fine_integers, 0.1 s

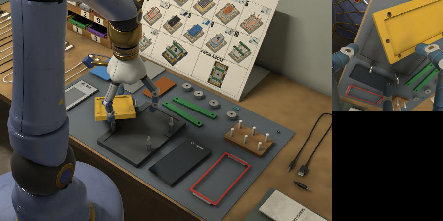R 379 90 118, 0 0 -100, 100 1 0, 103, tips 0 -60 147, 51 30 147, -51 29 147. Base. Camera -268 -530 865, 60 47 -65, 63 -78 2
37859,8989,11835,22092,22327,88,10297,0,-6009,14656,5141,2956,14690,-5121,2944,14680,0,0,0

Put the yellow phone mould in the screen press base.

38008,9218,11810,21632,22841,-140,11476,0,-6695,14656,5781,3358,14692,-5811,3390,14674,24,-14,-2
